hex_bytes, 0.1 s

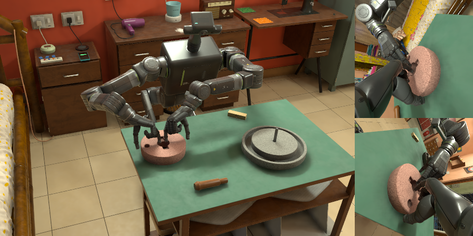R -102 961 1269, 20 91 -36, 94 -7 34, 53, tips 15 0 124, 15 93 125, 6 43 74, -10 40 66, -22 39 60. L 14 961 1309, 6 91 -40, 95 6 29, 54, tips 15 0 125, 15 -94 125, 6 -44 74, -10 -40 66, -21 -39 60. Base. Camera 1015, 1 55 84, 100 -2 0

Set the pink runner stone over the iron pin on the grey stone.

81F7FA84780080080071F80080080080080080080080080080080080080080080082380684780080080070D800800800800800800800800800800800800800800800800800800
